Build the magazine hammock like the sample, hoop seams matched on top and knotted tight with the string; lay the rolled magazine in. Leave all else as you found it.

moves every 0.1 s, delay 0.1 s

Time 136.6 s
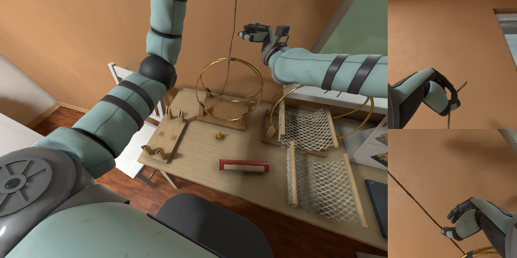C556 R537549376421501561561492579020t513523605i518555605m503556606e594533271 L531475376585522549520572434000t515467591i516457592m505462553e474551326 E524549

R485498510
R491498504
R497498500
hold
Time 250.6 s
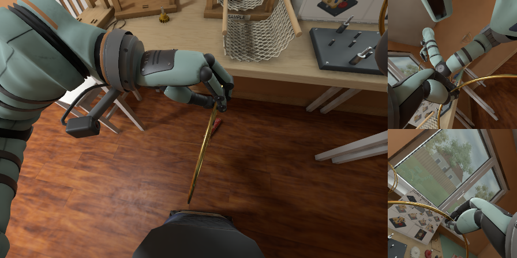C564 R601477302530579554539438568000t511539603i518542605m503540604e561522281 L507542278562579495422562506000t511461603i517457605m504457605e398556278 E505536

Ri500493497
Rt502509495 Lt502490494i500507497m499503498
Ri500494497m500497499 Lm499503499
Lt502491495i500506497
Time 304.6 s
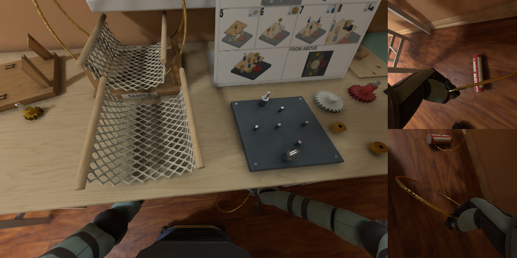C561 R578706262531590469456543579000t511546600i517536602m503539605e608597228 L463695291535588468587457475000t509458602i517460604m503456606e442614235 E500532

R483492509501501502500
R481492511501500502500
R478490513502500502500
R476489514502500502500
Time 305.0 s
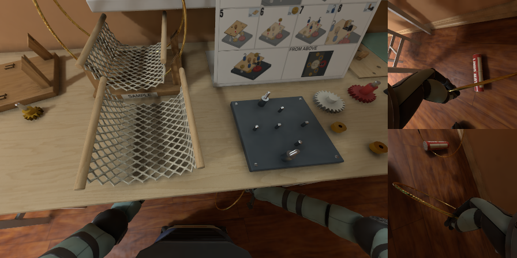C561 R570703267529591470455540580000t511546600i517536602m503539605e606598230 L463695291535588468587457475000t509458602i517460604m503456606e442614235 E500532

R475489514502501502500t504511494i499493496m501495496
R475489514502501502500t504509496i499494497m501496497
R475490513502501503500t502502499i501499500m501499499e489504511
R474491511502502503500t503511494i499492497m502493497e488504510
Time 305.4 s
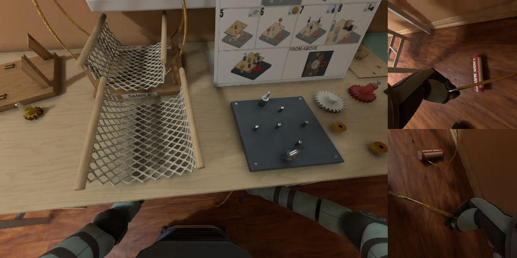C561 R558699274525593473455536582000t511546600i518536603m502539604e603600233 L463695291535588468587457475000t509458602i517460604m503456606e442614235 E500532

R473492508502502502500t503514491i498490495m502492496e487507507
R473492506502503502500t504514492i497488493
R472492504502504502500i499486492
R472493502502504502500
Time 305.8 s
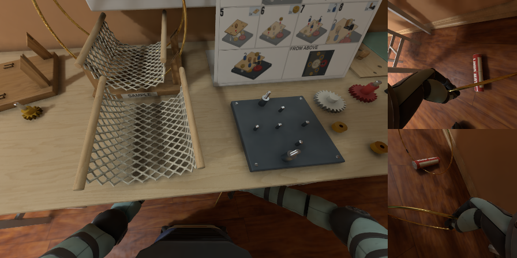C561 R546696277521594474457533584000t511547600i517536603m503539605e598602235 L463695290535588468587457475000t509458602i517460604m503456606e442614235 E500532

R471494499502504502500t504514492m501492495
R470495497502505502500
R469496496502506502500
R469498495502506502500
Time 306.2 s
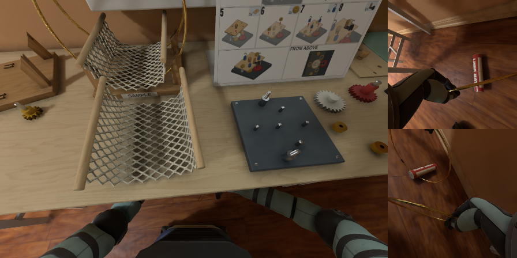C561 R533695277516596475462529588000t512547600i517535602m504539605e591607234 L463695290535588468587457475000t509458602i517460604m503456606e442614235 E500532

R469498495502506501500i499490495e476510498
R470497496502506501500
R470498496502506501500
R469498495501506502500
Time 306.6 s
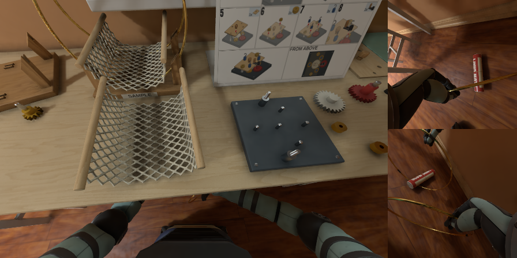C561 R520695276512596476470526592000t512547600i517535603m504539605e581612232 L464695291535588468587457475000t509458602i517460604m503456606e442614235 E500532

R469498496501506502500i499490494
R469498497502506501500
R470499497502506501500
R471499496502506501500e472502500
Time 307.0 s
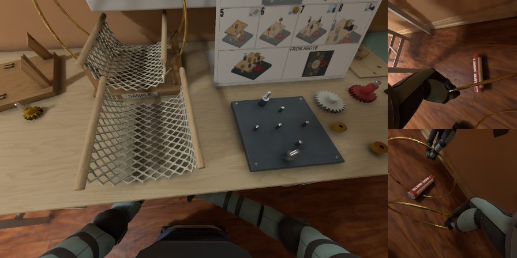C561 R507695274508597477478525594000t512547600i517535602m504538605e569615230 L464695291535588468587457475000t509458602i517460604m503456606e442614235 E500532

R473498497502505501500
R476498498502505501500
R480498498502504501500
R482498498501503501500
